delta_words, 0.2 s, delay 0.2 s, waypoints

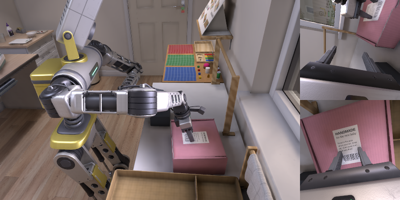R 146 689 742, 31 95 -1, -3 0 -100, 47. L 37 601 899, 97 24 -8, -24 97 2, 81. Base. Camera 810, -3 55 83, 100 6 0

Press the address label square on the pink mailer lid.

R left 2 down 10 tipaway 0 L up 1 tipaway 0 B500500500
